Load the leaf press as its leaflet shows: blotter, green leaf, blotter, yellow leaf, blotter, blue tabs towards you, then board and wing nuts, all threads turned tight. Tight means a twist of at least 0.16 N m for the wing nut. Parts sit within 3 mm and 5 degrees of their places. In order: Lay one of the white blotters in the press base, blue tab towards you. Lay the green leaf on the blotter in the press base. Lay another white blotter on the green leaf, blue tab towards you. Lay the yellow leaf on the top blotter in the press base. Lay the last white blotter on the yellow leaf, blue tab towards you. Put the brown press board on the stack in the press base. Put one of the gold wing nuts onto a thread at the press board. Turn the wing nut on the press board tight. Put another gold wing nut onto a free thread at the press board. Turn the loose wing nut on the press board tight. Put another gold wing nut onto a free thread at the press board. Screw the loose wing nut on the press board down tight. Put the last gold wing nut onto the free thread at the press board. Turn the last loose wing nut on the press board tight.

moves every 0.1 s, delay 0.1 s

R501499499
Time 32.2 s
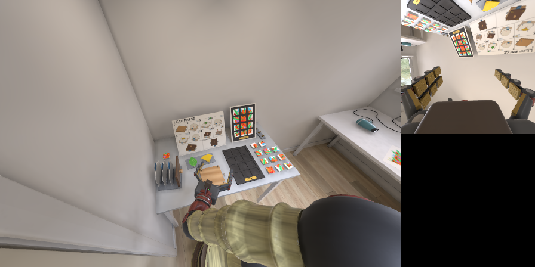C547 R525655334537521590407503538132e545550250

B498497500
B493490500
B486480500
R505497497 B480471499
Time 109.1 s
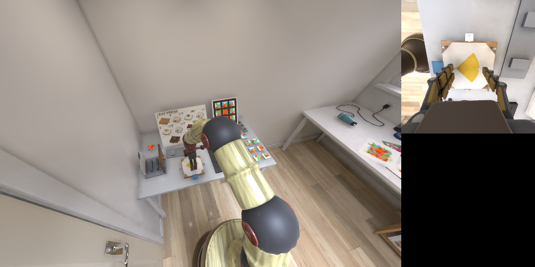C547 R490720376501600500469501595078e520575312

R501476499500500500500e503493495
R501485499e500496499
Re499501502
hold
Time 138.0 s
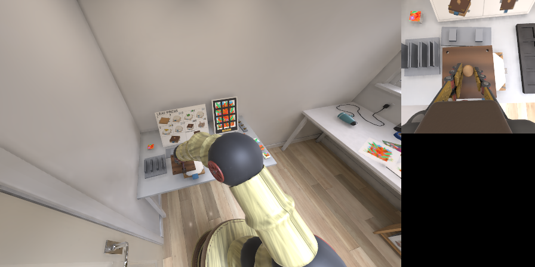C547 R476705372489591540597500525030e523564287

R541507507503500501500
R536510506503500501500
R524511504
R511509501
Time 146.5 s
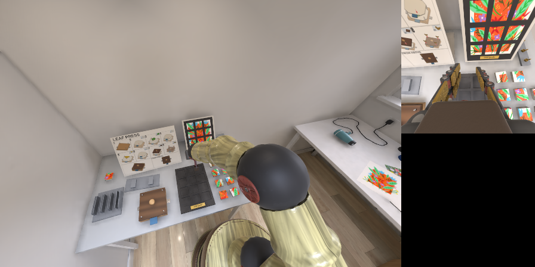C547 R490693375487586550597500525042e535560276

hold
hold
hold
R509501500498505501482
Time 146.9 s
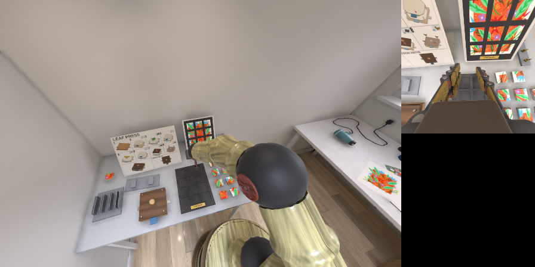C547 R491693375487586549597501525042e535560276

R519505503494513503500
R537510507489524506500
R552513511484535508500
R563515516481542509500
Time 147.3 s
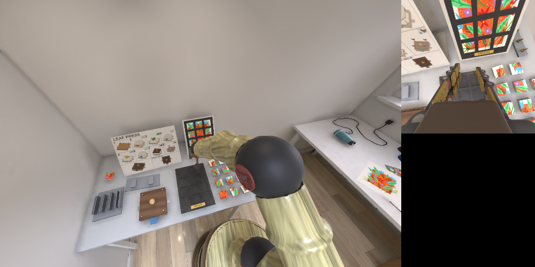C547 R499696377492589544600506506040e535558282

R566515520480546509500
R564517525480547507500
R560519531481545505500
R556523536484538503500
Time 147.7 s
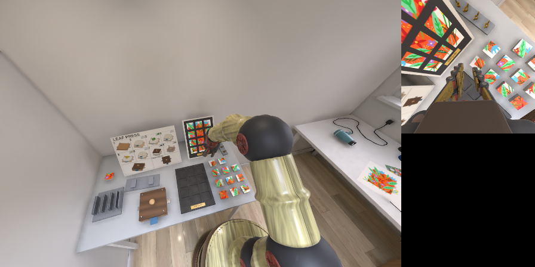C547 R524703385500598519581511442024e540562299

R553526538489531502500
R548526537494521501500
R542523534498513500500
R531516526501507499500
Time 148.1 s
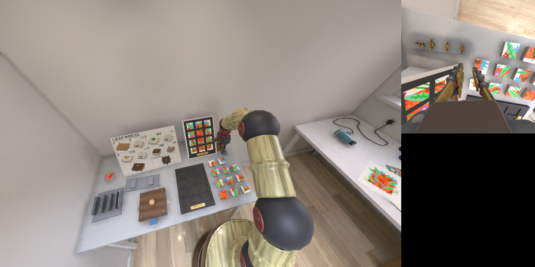C547 R545714400499600499546500411024e549576320

R519509516502503499500
R508502507
hold
hold
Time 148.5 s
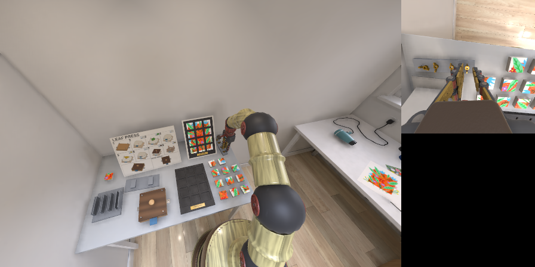C547 R554720408499600499540499408024e553583327

hold
hold
hold
hold
R499503499500502500500
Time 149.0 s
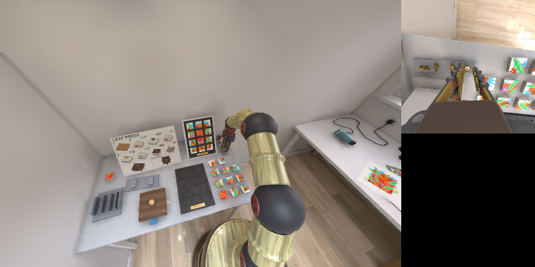C547 R554720408500600500540500408024e553583327

R498509499500504500500
R498515499501505500500
R499516500501504500500
R499513499500503500500
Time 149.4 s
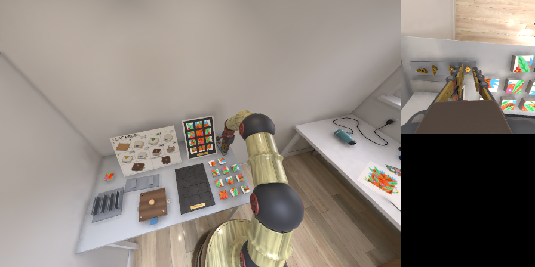C547 R554725408500600500535500406024e552585328

R500507499
R500502499
hold
hold
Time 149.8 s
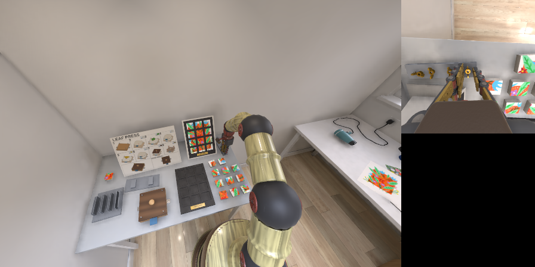C547 R553728408500600500533500406024e552588330

R501499499500500500476
hold
hold
hold
hold
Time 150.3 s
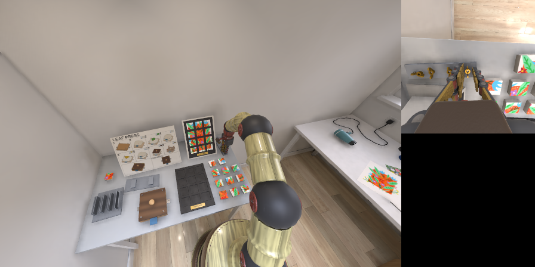C547 R553728409500600500533500406019e552588330

R500498499
hold
hold
hold
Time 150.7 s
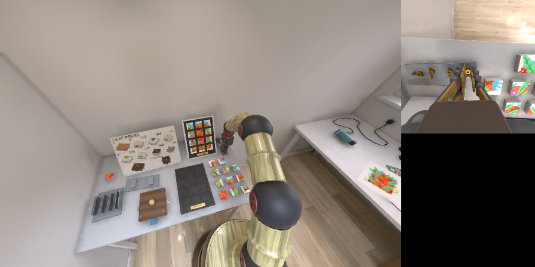C547 R553728408500600500533500406011e552588330

hold
hold
R500495499
R499491497500498500500
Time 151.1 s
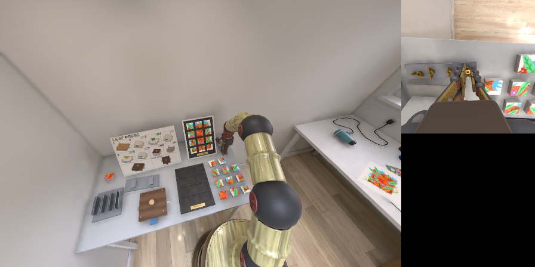C547 R553728408500600500533500406011e552588330

R495484491501493500500
R488479482500486500500
R479473470500477500500
R471471461499469500500
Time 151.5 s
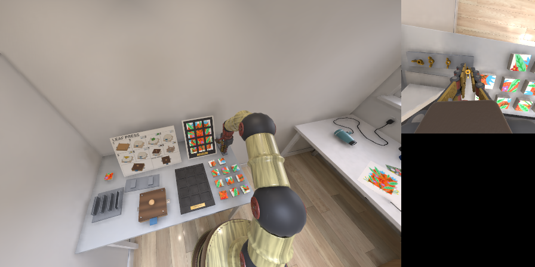C547 R549721403500600501547501412011e550583326

R464471456499463500500
R460474454499460499500
R458479453499459499500
R456481455499457500500
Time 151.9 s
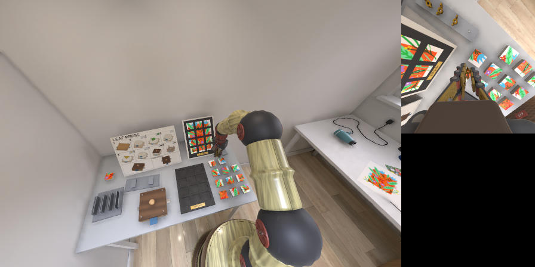C547 R534710386501600502586500449011e544569312

R453486456498456500500
R450490457498455500500
R448495459498454500500
R446499462499454501500
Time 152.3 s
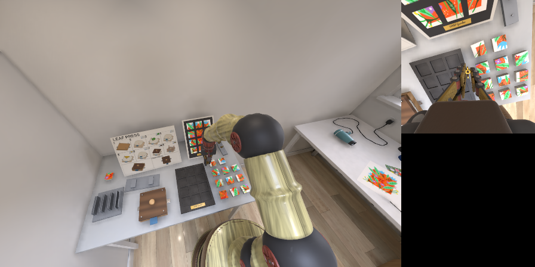C547 R514706368501600501599499511011e536561299

R445504464499453501500
R444506466499452500500
R443509466499452500500
R442511468499453501500
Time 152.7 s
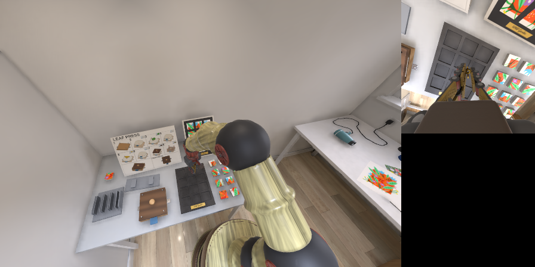C547 R491708353501600501570499572011e527560292

R442512469499453501500
R442511469500452501500
R441509469500453501500
R442508468499455501500
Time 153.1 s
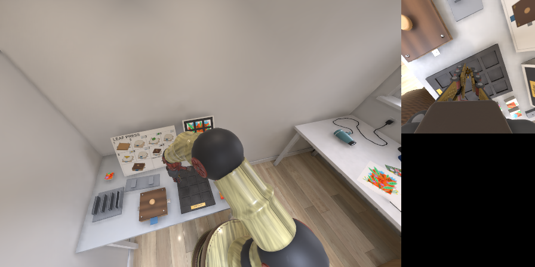C547 R467713341501600501508499600011e514564289

R447506470499460501500
R454505473500466501500
R467502480500476502500
R480500488500486502500
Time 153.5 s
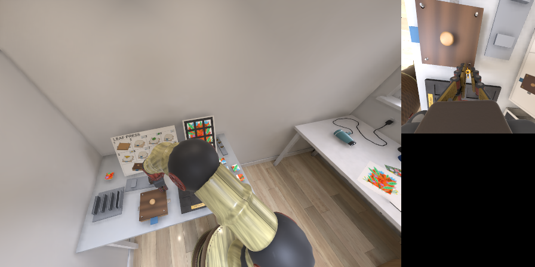C547 R446716329501600501455500589011e502568286

R492498495499494501500
hold
hold
hold
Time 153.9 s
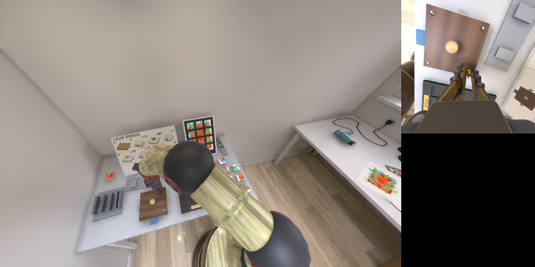C547 R443716328500600500448500585011e500569285

hold
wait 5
R502499499
R503500501
R504500502
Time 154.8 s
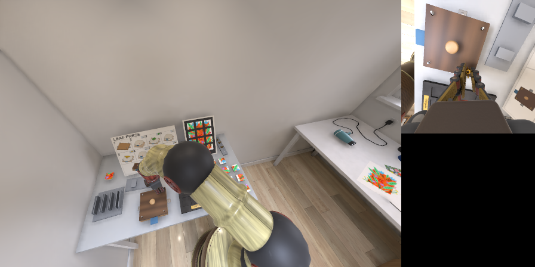C547 R443716328500600500448500585011e499569285

R504500503
R504500503501500500500
R504501503
R504500502
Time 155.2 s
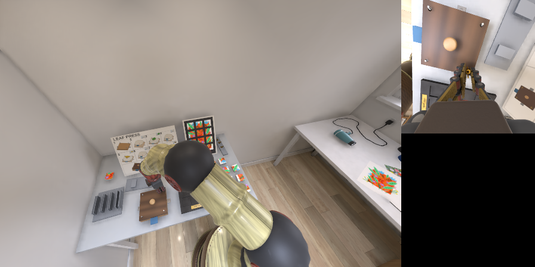C547 R444717329500600500448500585011e500569286

R504500502
R503501502
R502503501
R501503500
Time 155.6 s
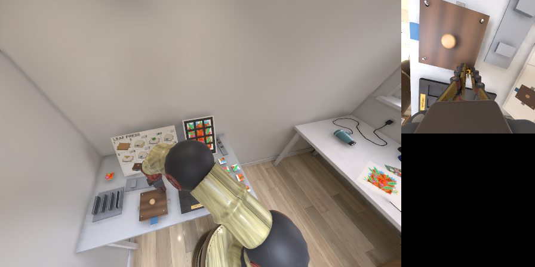C547 R445718330500600500448500585011e500570287

R500503499
R501498499
hold
hold
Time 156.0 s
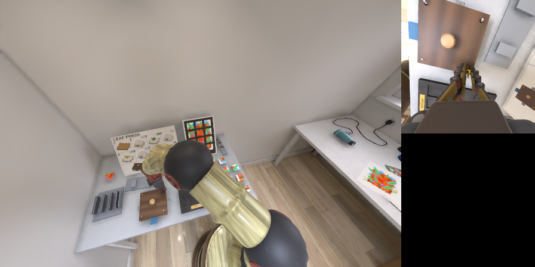C547 R445719331500600501448500585011e499571287

hold
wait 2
R501500499500523501500
R501501499500546501500
R501501499499556501500
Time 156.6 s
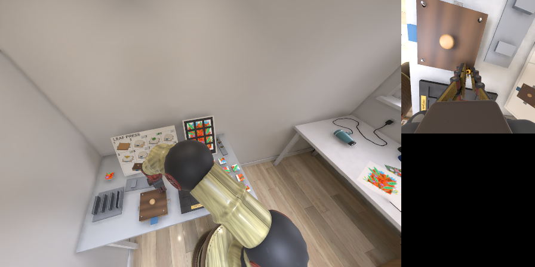C547 R445719330500600501458499591011e500570287

R501500499499556501500
R502500499499557501500
R502498499500557501500
R502498498500556501500
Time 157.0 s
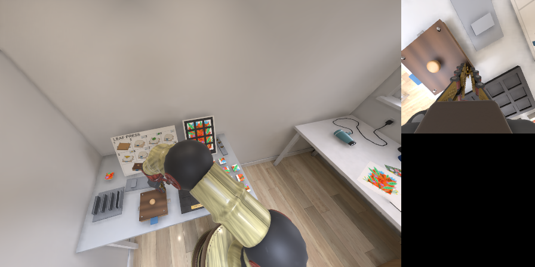C547 R445719330500600500538500592011e500571287

R501498498499556501500
R501498499499557501500
R501498499499557501500
R501498499499556501500
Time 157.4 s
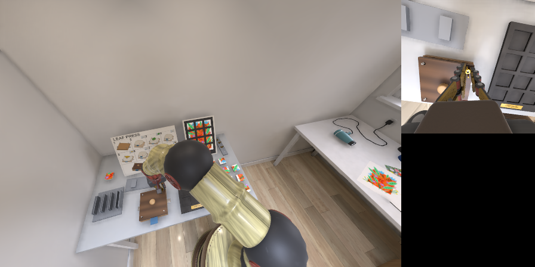C547 R445719330500600501594500534011e499571287

R501497499499553501500
R501495499499534501500
R501493499
hold
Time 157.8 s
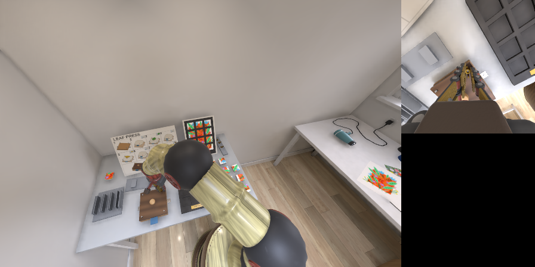C547 R445719330500600500594500466011e499571287

R501492499
hold
hold
R502498499
hold
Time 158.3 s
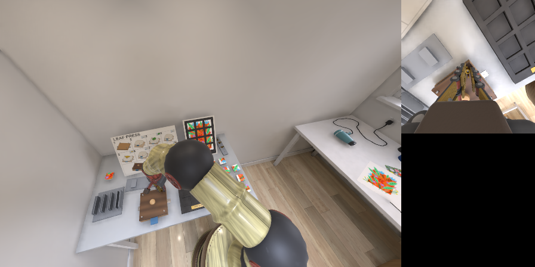C547 R446719330500600500593500464011e500570287

hold
hold
R501499500
hold
hold
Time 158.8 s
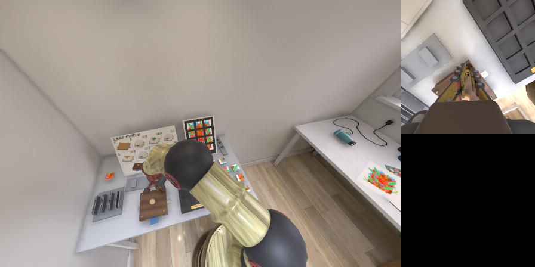C547 R445719330500600500593500464011e499571288

hold
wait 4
R501495499500500500510
R501493499501501500500
R501492499
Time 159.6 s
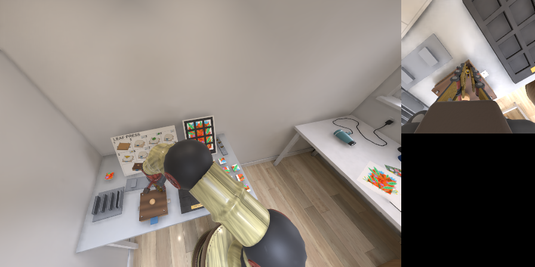C547 R445719330500600500593499464011e499571288

R501491499
R501487499
R501488498
R500488499500499500500
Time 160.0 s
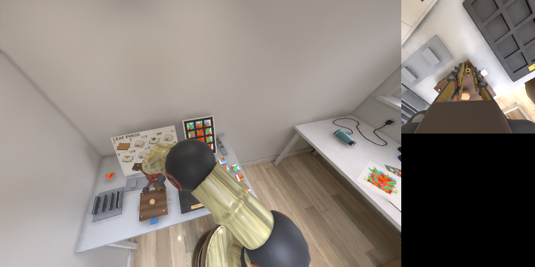C547 R445716330500600501593500464021e500569287

R501490499
hold
hold
hold
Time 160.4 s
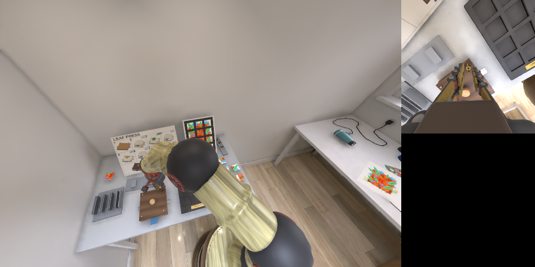C547 R445713330500600501593500464021e502567286

R501498499
R500498500500500500479
R493501502
R486505505499500500500
R487508504
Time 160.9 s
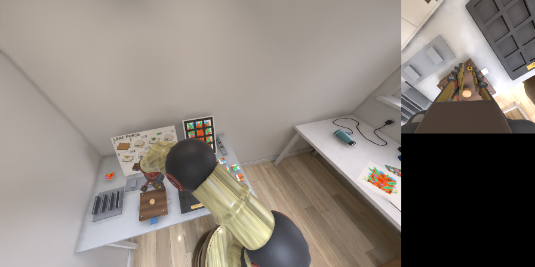C547 R442714331500600500593500464021e500568286

R495508502
R502505503
R506502506
R512501512
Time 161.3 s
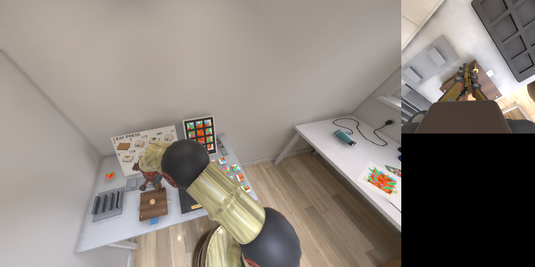C547 R441717333500600500593499464000e498571289

R518500514
R524499506
R526498493
R518497477
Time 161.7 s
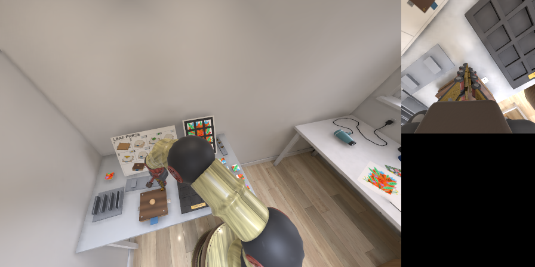C547 R448718337500600499593500464000e501571290

R508499464500500500500
R491499463
R478499471
R472499489
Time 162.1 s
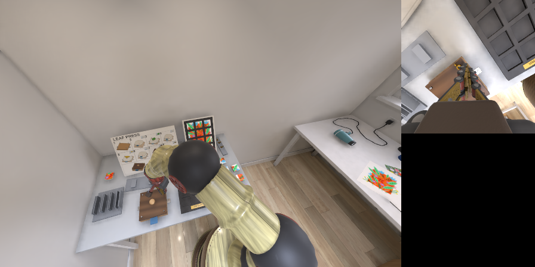C547 R448718325499600500593501464000e502568285

R474499507
R483498524
R496498534
R513498533
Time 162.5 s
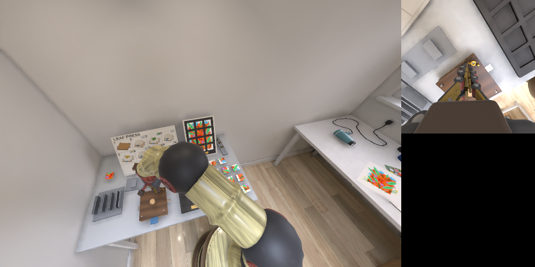C547 R440718329500600500593500464000e497571287

R525497525
R530497508
R528498491
R515498475
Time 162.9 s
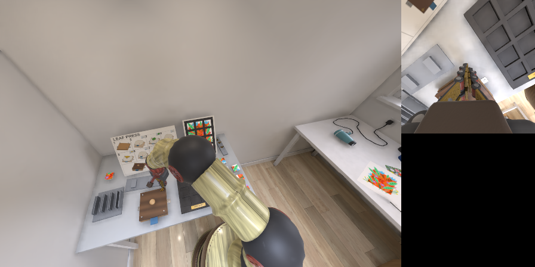C547 R448718336499600499593501464000e501571290

R504499463
R488499464
R477499473
R473499491
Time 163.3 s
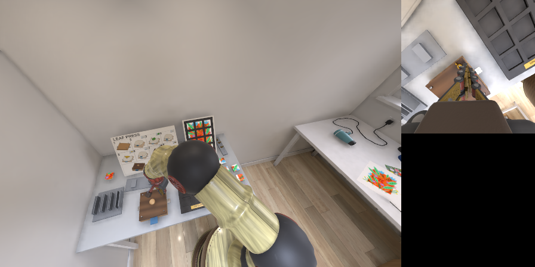C547 R447718325499600500593501464000e502568285

R475499509
R485497526
R499498534
R515498533
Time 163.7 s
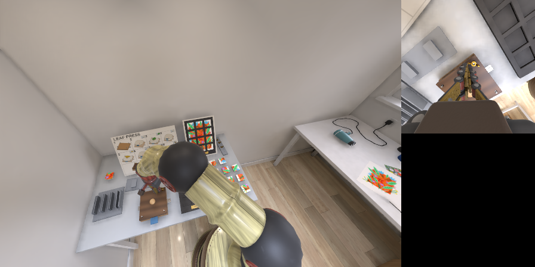C547 R440718330500600499593499464000e497571287

R526498524
R530498505
R527498488
R514498472
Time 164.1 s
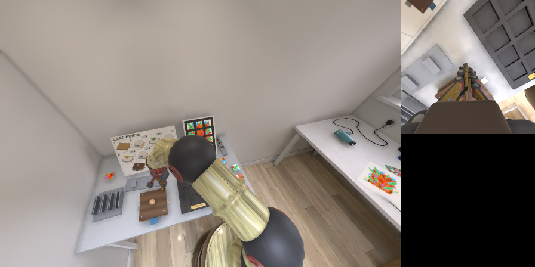C547 R449718336499600499593501464000e501571290

R502499463
R487499465
R475498476
R473499494
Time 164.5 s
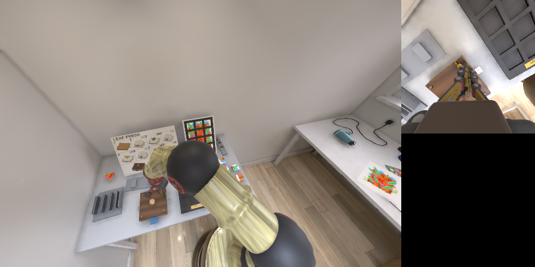C547 R447718324500600500593501464000e501568285

R476499511
R487498527
R502498535
R517497532
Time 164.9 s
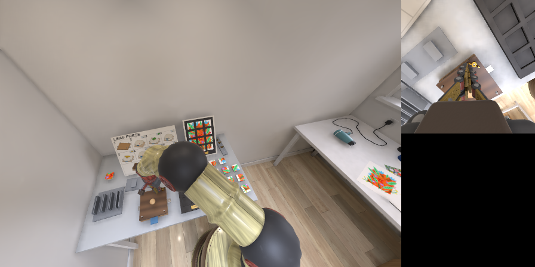C547 R440719330500600499593499464000e497571287

R527497522
R529498502
R524497487
R514492485
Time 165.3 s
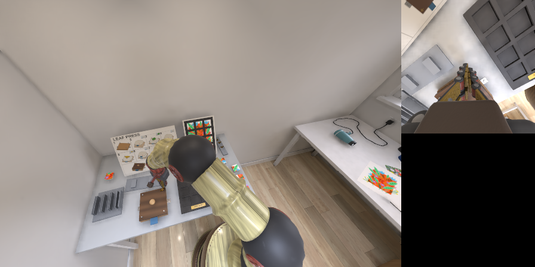C547 R449718336499600499593501464000e501571290

R507487491
R501489498
hold
hold
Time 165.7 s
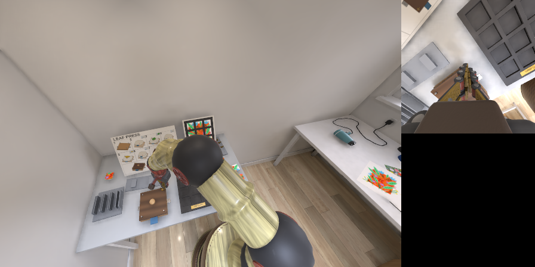C547 R451715334499600500593501464000e504567288

R501498500
hold
hold
hold
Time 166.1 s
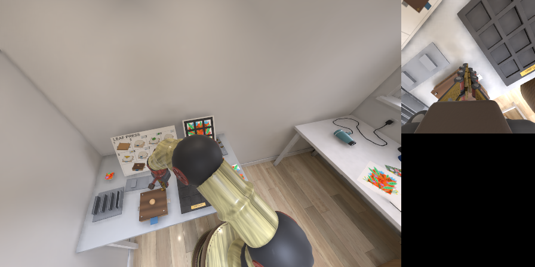C547 R451715334500600499593500464000e504567288

R501498499
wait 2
R500498498500490500525
R498498497501478500500
R496498496501464500500
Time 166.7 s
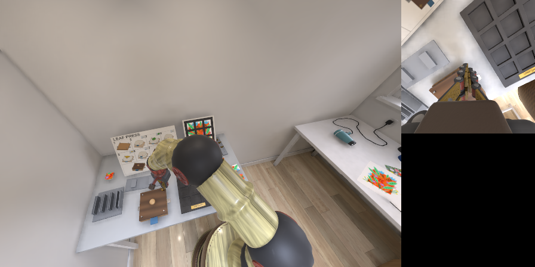C547 R451715334500600499596500474000e504567288

R494498495501453499500
R493498495501448499500
R493499495501447499500
R494499495500447500500
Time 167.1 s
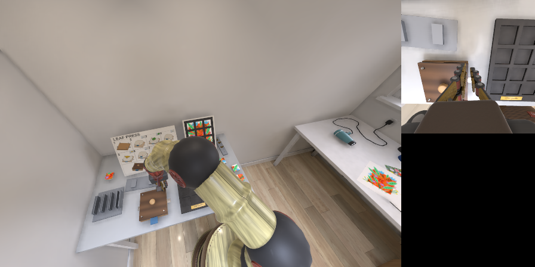C547 R448715332500600500592500540015e502567287

R494499495500449500500
R495503496500460500500
R497508497500474500500
R499510498500487500500
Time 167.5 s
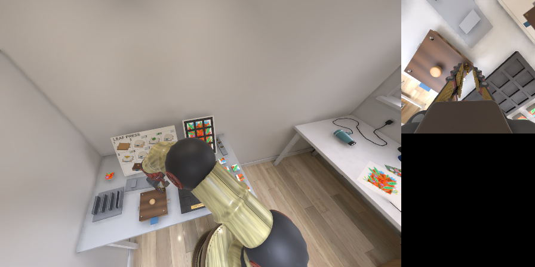C547 R445716331500600500548500588025e500568287

R500507499
R501503499
hold
hold
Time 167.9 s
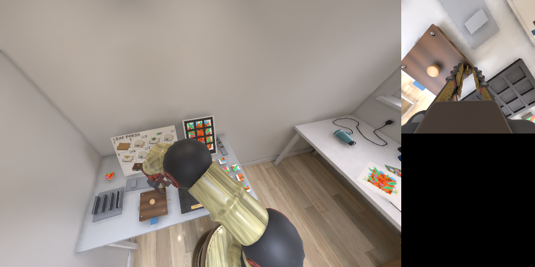C547 R445720330500600500542500591025e499570288

R502498499500503500475
R501498499500509500500
R501499499500527500500
R501499499500545501500
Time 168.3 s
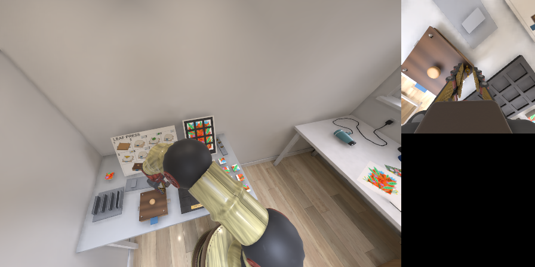C547 R445720330500600500551500586023e499570288

R501498499500554501500
R502497499500556501500
R502497499500557501500
R502497499500557501500
